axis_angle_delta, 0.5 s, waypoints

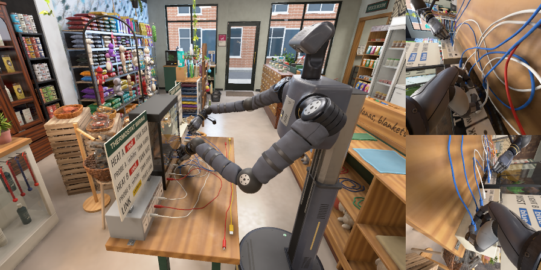R 641 -437 925, 70 0 -71, 0 100 0, 0, tips 23 36 105, 19 58 107, 6 45 63, -11 43 55, -22 42 50. L 632 -42 925, 68 5 -73, 1 100 8, 9, tips 16 -30 106, 18 -64 107, 6 -43 74, -10 -40 66, -22 -40 59. Base. Camera 388 901 1526, 10 -91 -41, -99 -11 0

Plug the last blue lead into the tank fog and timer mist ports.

right position: 1.0 -0.1 0.1; rotation: 0.26 -0.49 -0.83 0.7; thumb: -0.2 1.9 -1.2; index: 0.4 -2.0 -1.4; middle: 0.0 0.0 0.1; ring: 0.0 0.0 0.0; little: 0.1 -0.1 0.1
left position: -0.1 -0.1 -0.5; rotation: 0.08 0.96 0.26 1.3; gripper: 0.8; thumb: 0.2 -0.1 0.0; index: 0.0 0.0 0.1; middle: 0.0 0.0 0.0; ring: 0.0 0.0 0.0; little: 0.0 0.0 -0.1
